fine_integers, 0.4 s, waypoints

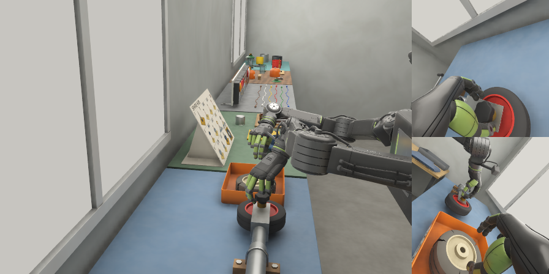R 489 -348 128, 12 41 -90, 23 88 43, 59, tips 15 10 124, 23 84 125, 7 84 125, -10 40 66, -21 39 60. L 475 -37 117, 0 0 -100, -71 -70 0, 54, tips 20 -11 125, 24 -80 125, 6 -80 125, -10 -41 66, -22 -39 60. Base. Camera 450 1069 652, 17 -94 -30, -98 -18 1
48921,-34843,12847,3826,29805,6648,5945,1525,963,12368,2341,8375,12505,657,8442,12494,-985,4032,6578,-2144,3934,5963,47478,-3695,11714,-28972,12075,-53,5400,1973,-1092,12468,2382,-7985,12515,648,-8000,12495,-991,-4052,6562,-2150,-3872,5968,0,0,0

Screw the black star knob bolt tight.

49027,-34873,12762,3826,29811,6654,5944,1533,971,12370,2334,8377,12498,653,8459,12496,-987,4052,6544,-2141,3942,5934,47034,-4196,11674,-28971,12098,-2,5140,1483,-1395,12463,2385,-8017,12533,645,-7995,12498,-995,-4058,6566,-2126,-3868,5973,0,0,0
